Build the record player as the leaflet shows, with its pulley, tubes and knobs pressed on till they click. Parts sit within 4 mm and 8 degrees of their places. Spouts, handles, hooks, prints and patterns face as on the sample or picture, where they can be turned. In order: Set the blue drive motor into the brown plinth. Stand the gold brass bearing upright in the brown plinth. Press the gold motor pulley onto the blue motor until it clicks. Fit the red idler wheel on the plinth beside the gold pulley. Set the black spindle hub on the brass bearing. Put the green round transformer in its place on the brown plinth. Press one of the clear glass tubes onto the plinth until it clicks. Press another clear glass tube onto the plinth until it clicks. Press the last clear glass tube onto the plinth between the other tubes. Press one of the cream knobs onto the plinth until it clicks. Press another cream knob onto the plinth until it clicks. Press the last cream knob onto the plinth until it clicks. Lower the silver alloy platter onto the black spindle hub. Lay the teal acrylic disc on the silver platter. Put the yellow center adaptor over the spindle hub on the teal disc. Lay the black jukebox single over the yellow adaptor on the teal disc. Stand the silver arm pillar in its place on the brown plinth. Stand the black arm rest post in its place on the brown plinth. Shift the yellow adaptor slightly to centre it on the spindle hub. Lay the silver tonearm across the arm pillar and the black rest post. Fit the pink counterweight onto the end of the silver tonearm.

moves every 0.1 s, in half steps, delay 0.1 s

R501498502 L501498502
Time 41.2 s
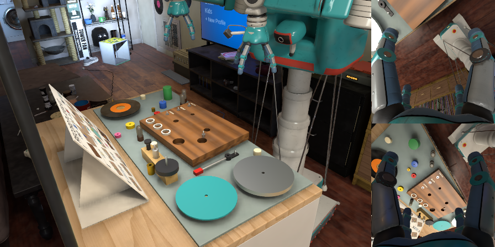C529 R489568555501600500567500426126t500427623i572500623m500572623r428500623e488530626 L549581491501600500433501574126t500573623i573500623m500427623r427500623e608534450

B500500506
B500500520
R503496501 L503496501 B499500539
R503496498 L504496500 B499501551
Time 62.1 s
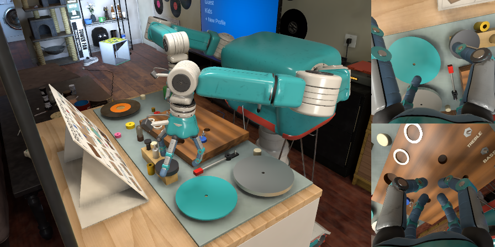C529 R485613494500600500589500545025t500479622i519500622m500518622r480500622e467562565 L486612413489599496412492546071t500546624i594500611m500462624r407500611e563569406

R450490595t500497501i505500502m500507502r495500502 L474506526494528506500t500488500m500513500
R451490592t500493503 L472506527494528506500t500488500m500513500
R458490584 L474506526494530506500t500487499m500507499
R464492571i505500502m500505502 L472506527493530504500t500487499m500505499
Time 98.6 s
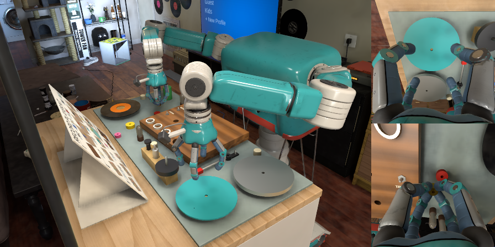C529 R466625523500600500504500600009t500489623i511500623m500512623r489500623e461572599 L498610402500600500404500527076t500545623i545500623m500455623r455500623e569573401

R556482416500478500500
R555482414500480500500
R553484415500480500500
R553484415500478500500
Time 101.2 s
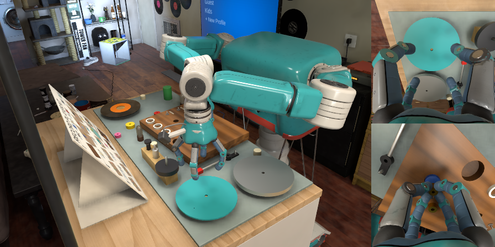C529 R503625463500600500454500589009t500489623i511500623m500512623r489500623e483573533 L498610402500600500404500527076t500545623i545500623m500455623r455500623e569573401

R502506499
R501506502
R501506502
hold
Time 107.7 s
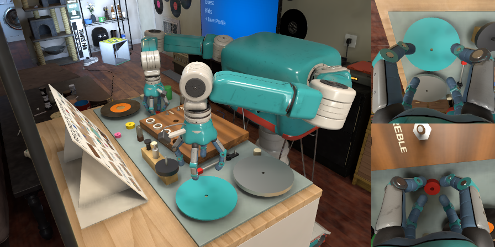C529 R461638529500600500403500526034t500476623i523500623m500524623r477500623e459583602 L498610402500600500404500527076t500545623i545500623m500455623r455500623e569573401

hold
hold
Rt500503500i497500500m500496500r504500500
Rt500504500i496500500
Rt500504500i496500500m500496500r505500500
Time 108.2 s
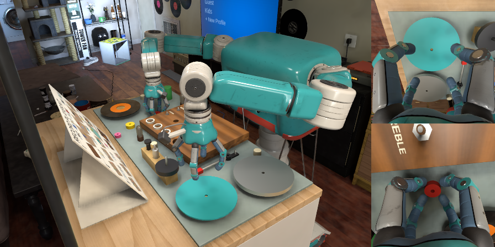C529 R461639529500600500403500526031t500478623i522500623m500522623r478500623e459583602 L498610402500600500404500527076t500545623i545500623m500455623r455500623e569573401

Rt500504500i496500500m500495500r505500500
Rt500504500i496500500r505500500
Rt500499500i499500500m500499500r501500500
Rt500504498i493500497m500494497r507500497
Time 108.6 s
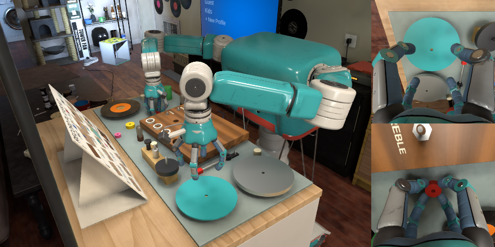C529 R461639529500600500403500526025t500481623i519500624m500519624r481500624e459583602 L498610402500600500404500527076t500545623i545500623m500455623r455500623e569573401

Rt500508496i487500494m500487494r513500493
Rt500511495i484500492m500484492r517500491
hold
hold
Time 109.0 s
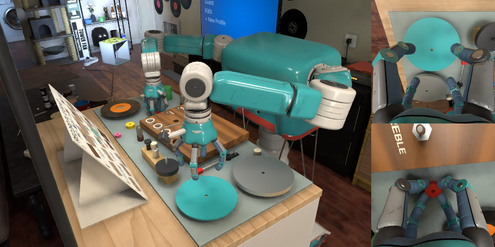C529 R461639529500600500403500526021t500482622i518500623m500517622r483500623e459583602 L498610402500600500404500527076t500545623i545500623m500455623r455500623e569573401

R503486501
R503468498
R509446488500504500500
R520432475500512500500
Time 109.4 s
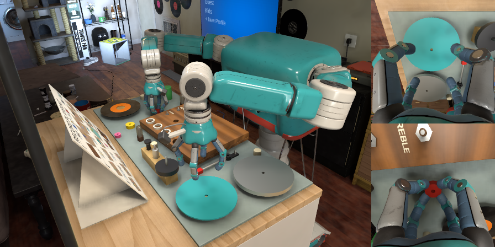C529 R462633528500600500404500527021t500482622i518500623m500517622r483500622e459581601 L498610402500600500404500527076t500545623i545500623m500455623r455500623e569573401

R537440452500520500500
R551458432500528500500
R557474422500532500500e501478417
R559482421500534500500
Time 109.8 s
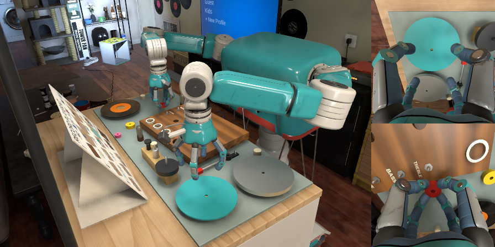C529 R471623515500600500411500545021t500482622i518500623m500517622r483500622e459575586 L498610402500600500404500527076t500545623i545500623m500455623r455500623e569573401

R560484420500534500500
R559486418500534500500
R559484418498534501500
R560484420498534501500
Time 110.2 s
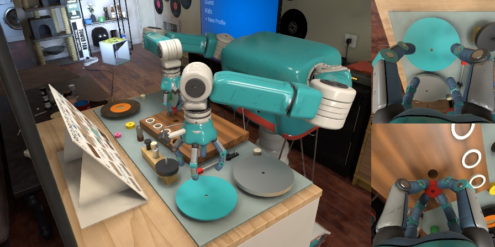C529 R484620497500600501425500566021t500482622i518500623m500517622r483500622e463572566 L498610402500600500404500527076t500545623i545500623m500455623r455500623e569573401

R560484420497534499500
R558484419499534498500
R559486421500534500500
R556492425500532500500
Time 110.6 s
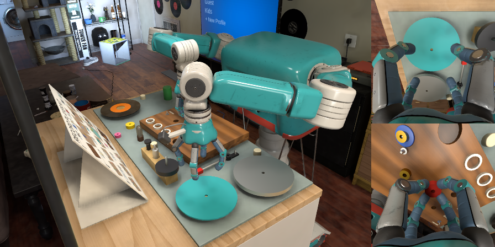C529 R495618481500600500442500582021t500482622i518500623m500517622r483500622e470570552 L498610402500600500404500527076t500545623i545500623m500455623r455500623e569573401

R547504437498526501500
R533516454498518501500
R518522476500510500500
R508518493
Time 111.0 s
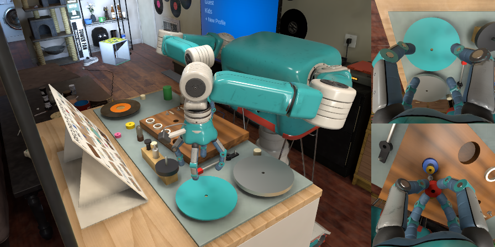C529 R504621468500600501458499591021t500482622i518500623m500517622r483500622e480570537 L498610402500600500404500527076t500545623i545500623m500455623r455500623e569573401

R503508501
hold
R501498502i485499492r515499493
hold
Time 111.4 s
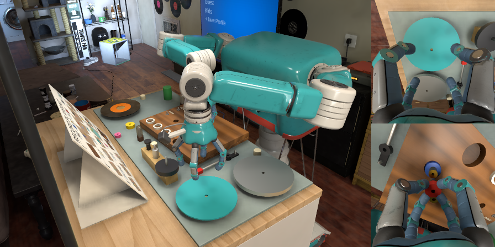C529 R505622468500600500458500591021t500482622i517500622m500517622r483500623e480571537 L498610402500600500404500527076t500545623i545500623m500455623r455500623e569573401

hold
hold
R503498501t500506497i490499495m500491496r510499495
R503502501i490499495r510499495
R503504501i490499495r510499495
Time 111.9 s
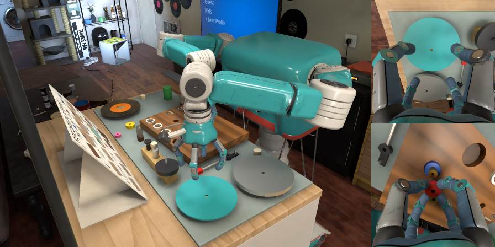C529 R505623468500600500458500591022t500482622i518500622m500517622r483500623e480571537 L498610402500600500404500527076t500545623i545500623m500455623r455500623e569573401

R501506502i490499495r510499495
R501508502
R500508500
R502508499i490499496r510499496
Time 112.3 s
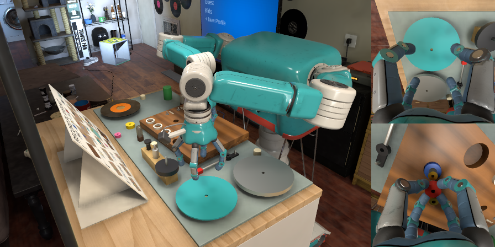C529 R505625468500600500458500591022t500482622i518500622m500517622r483500622e480572537 L498610402500600500404500527076t500545623i545500623m500455623r455500623e569573401

R503506501i490499496r510499496
R501506502i490499496r510499496
R501508502i490499495r510499495
R501506502i490499495r511499495
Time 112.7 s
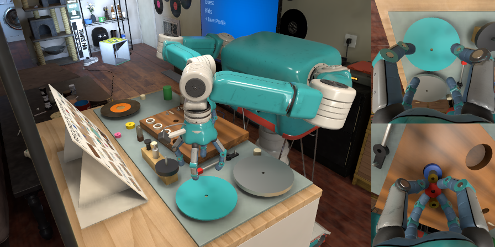C529 R505627468500600500458500591022t500482622i518500622m500517622r482500623e479573537 L498610402500600500404500527076t500545623i545500623m500455623r455500623e569573401

Ri490499495r511499495
Rt500507497i489499495m500490495r511499495
Rt500508496i487499494m500488494r513499494
Rt500509495i486499493m500486493r514499493
Rt500505498i493499497m500493497r507499497
Rt500500501i500500501m500500501r500500501
Rt500498500i502500500m500502500r498500500
Rt500497500i503500500m500503500r497500500
hold
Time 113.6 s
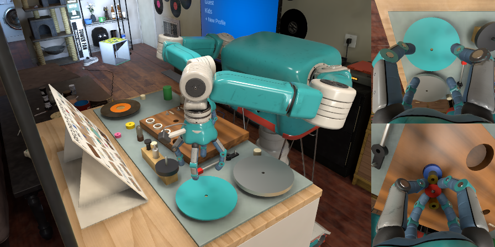C529 R505627468500600500458500591024t500481623i519500623m500519623r481500623e479574537 L498610402500600500404500527076t500545623i545500623m500455623r455500623e569573401

hold
R503490501m500502500r498500500 L498498505
R502476503t500499500i501500500 L492500514
R494466522t500492500i508500500m500508500r492500500 L479506528
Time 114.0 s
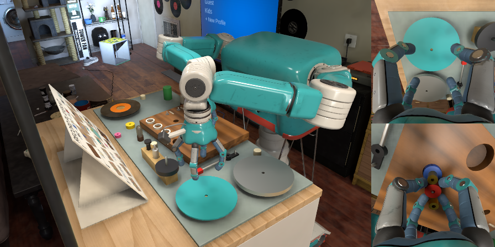C529 R505627468500600501458500591029t500479623i521500623m500521623r479500623e479574537 L498610402500600500404500526076t500545623i545500623m500455623r455500623e569573402

R485460550 L463512544
R475466574r494500500 L452518557
R471478590 L446520567
R470490597 L444522568
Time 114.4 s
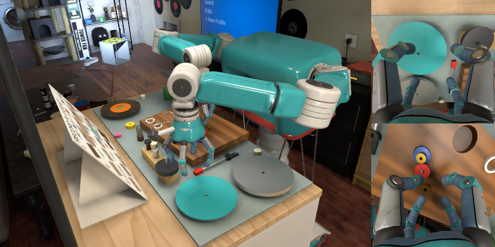C529 R501620478500600500458500591043t500471623i528500623m500528623r472500623e474569545 L491613411500600500404500527076t500545623i545500623m500455623r455500623e561574406

R468496598500500500500e457492595 L446526567
R468496598 L455528558
R470496597 L466530542
R470496597 L479528528
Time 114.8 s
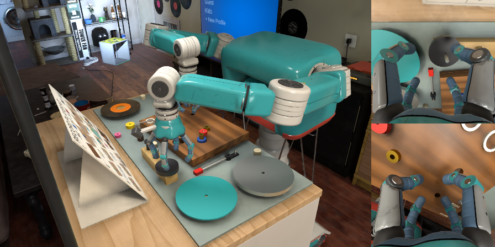C529 R494619499500600500458500591044t500471623i529500623m500529623r471500623e464568566 L479619425500600500404500526076t500545623i545500623m500455623r455500623e550577415

R468496598501500502500 L491522512
R468496598 L499512503
R470496597
R470496597
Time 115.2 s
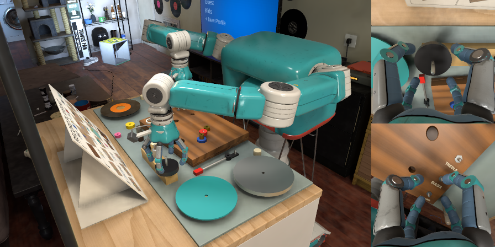C529 R487619521500600500458500591044t500471623i529500623m500529623r471500623e461569589 L476625428500600500404500527076t500545623i545500623m500455623r455500623e547580417

R468496598e522498612
R468496598e532498613
R470494597e541498610
R470496597e551498607
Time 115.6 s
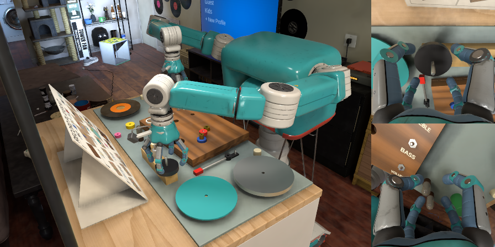C529 R480618542500600500458501591044t500471623i529500623m500529623r471500623e465569613 L476625428500600500404500527076t500545623i545500623m500455623r455500623e547580417

R472500596e560498602
R473506586
R478514570
R485520547
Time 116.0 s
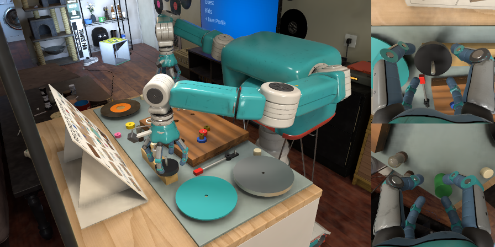C529 R473619562500600499458501591045t500471623i529500623m500529623r471500623e478568635 L476625428500600500404500527076t500545623i545500623m500455623r455500623e547580417

R494520522
R498514505
hold
hold
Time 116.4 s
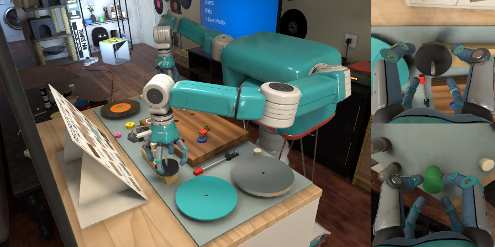C529 R471623569500600499458501591045t500471623i529500623m500529623r471500623e482569641 L476625428500600500404500527076t500545623i545500623m500455623r455500623e547580417

R503498501
hold
L501502502
L501512502
L501520502
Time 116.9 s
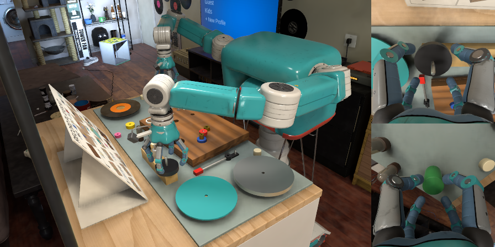C529 R471624569500600500458500591045t500471623i529500623m500529623r471500623e482569641 L476626428500600500404500527076t500545623i545500623m500455623r455500623e547581417

L501518502
L501512502
hold
hold
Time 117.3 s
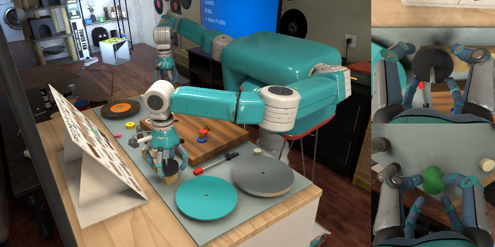C529 R471624569500600500458500591045t500471623i529500623m500529623r471500623e482569641 L476630429500600500404500527076t500545623i545500623m500455623r455500623e547582417

Lt500496500i496500500m500504500r504500500
Lt500495500i495500500m500505500r505500500
Lt500495500i495500500m500505500r505500500
Lt500495500i495500500m500505500r505500500
Lt500495500i495500500m500505500r505500500
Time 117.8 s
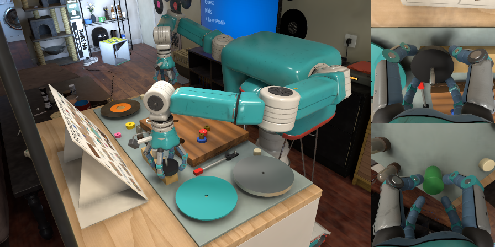C529 R471624569500600500458500591045t500471623i529500623m500529623r471500623e482569641 L476630429500600500404500527067t500540623i540500623m500460623r460500623e547582417

Lt500499500i499500500m500500501r505500500
Lt500495499i494500499m500506499r506500499
Lt500488497i483500496m500517496r516500496
Lt500482495i474500492m500526492r525500492
Lt500481494i473500491m500527491r526500491
Li474500492m500526492
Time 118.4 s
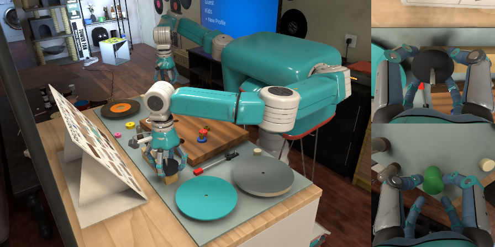C529 R471624569500600500458500591045t500471623i529500623m500529623r471500623e482569641 L476630428500600500404500527062t500537623i538500623m500462623r463500623e547582417

hold
hold
L502484499r525500492
L503468501
L503442501
